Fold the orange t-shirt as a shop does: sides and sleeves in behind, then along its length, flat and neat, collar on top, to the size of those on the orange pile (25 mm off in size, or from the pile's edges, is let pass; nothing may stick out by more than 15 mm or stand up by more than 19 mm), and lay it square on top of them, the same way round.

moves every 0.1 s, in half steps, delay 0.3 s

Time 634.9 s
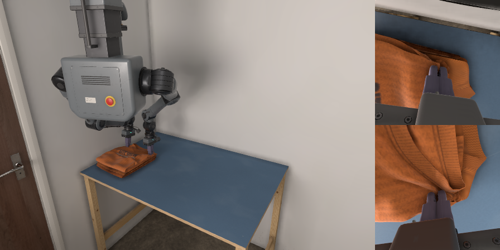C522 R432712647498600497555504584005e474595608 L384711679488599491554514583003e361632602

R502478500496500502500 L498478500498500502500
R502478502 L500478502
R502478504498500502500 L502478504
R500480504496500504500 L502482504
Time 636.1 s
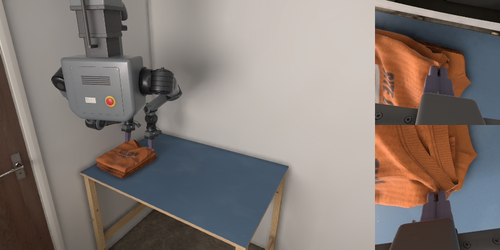C522 R434701649494599490555512583004e476589610 L385701681486598489554517582003e361631603

R500500502
hold
R502500500
hold
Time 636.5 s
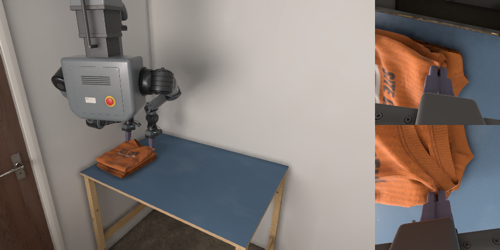C522 R434701650493599488554514583004e475589610 L385701682487598488554518582003e362630605

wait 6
L502500502
R502500502 L503500506
R504500504502500498500 L505500509502500500500
R504502504 L507502511
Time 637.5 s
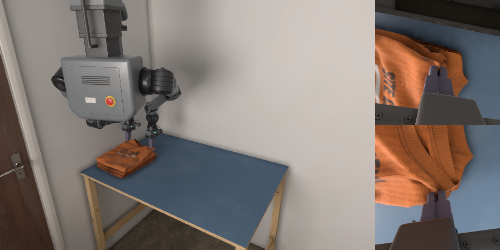C522 R434701650493599488554514583004e475589610 L385701682487598488554518582003e362630605

R502504502502500498500 L507504509502500500500
R502504502 L505504509
R502506502502500500500 L503508506502500498500
R504510502502500498500 L502510504
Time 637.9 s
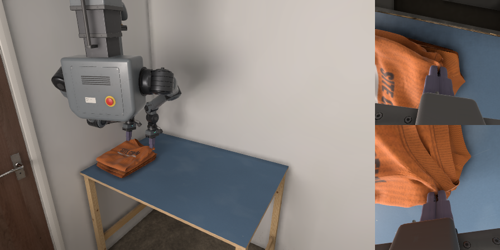C522 R435701651493599489555513583004e475589610 L386701684486598489554517582003e363628607

R504512500502498498500 L502510502502500500500
R500512500502498498500 L502512502
R500514500502500498500 L500514500
R500514500 L500514500502500498500
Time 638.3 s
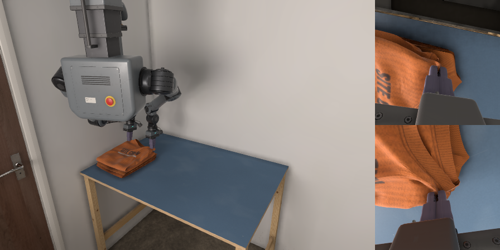C522 R435703652494599491555511583004e475590610 L387703685487599490554516583003e364628608

R500512500502500500500 L500512500
R498508500 L500510500
R500504500
hold
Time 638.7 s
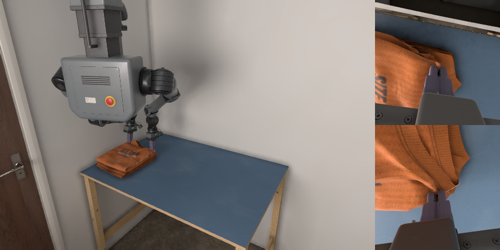C522 R435706652495600492554509583004e474592609 L387706685488599491554514583003e364627608

hold
hold
R500502500 L498504500
R500506500 L498506500502498498500
R498508498 L500510498
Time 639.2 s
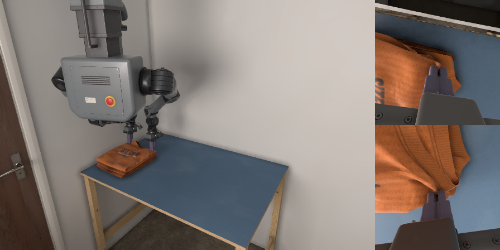C522 R435707652495600493554509583004e473592609 L387706685488599491554514583003e364627608

R498510498 L500512498502500496500
R500512498 L500512500504500496500
R500512498 L498512500504500496500
R500510500 L498514498502500496500
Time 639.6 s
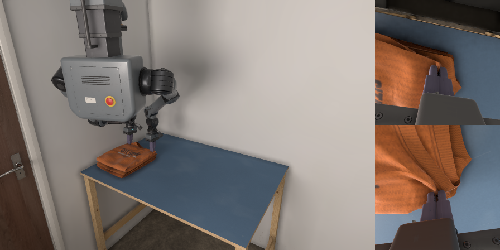C522 R435708651495600493554509584004e472594608 L387709685490599493554512583003e364628607

R498510500 L500514498502500496500
R498508500 L500510498502500496500
R500508498 L500508498
hold
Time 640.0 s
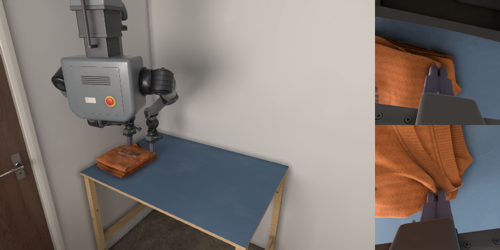C522 R435710651495600493554509583004e471595608 L387711685492600495554508584003e364629605

hold
L498506498
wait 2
L500500498
hold
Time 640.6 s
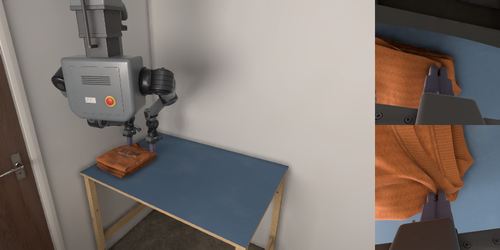C522 R435711651495600493554509583005e470596607 L387712685493600496554507584003e364629605

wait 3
L500500498
hold
hold
L500502500
L500500498
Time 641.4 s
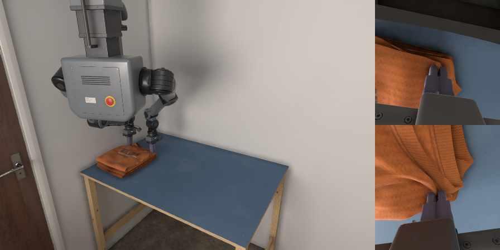C522 R435711651495600493554509583005e470596607 L387711685493600496554507584003e363630605

L500500498
hold
hold
hold
R500502498500500498510 L498504500500500500506
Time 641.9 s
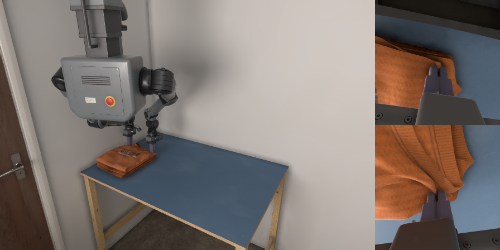C522 R435711651495600493554509583005e470596607 L387711685493600496554507584003e363630605

R500502498500500498509 L498506500502502500510
L498506498
hold
hold
hold
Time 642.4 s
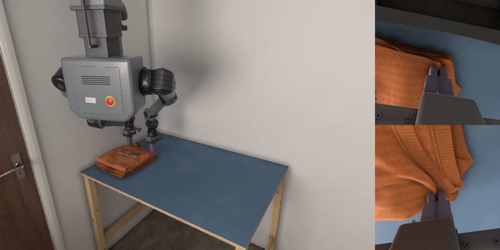C522 R435711651496600493554508583014e470596607 L387712685493600497555506583013e363630604

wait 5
R498502498500500500505 L498504498498500500505
R500502500498500502500 L500504498496500502500
R502502502496500504509 L500504500494500503509
R504502502494500503500 L502506502493500505500
R502502504494500503505 L502504502493500505505
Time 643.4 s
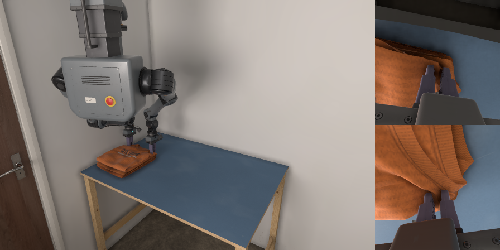C522 R435711651496600493554508583014e469596607 L387712685493600496555507583013e364629606

R502502504496500504500 L502504502493500505500
R504502502496500504504 L502504500493500505505
R504504502494500503500 L504504502496500504500
R502504502494500503505 L502504502494500503505
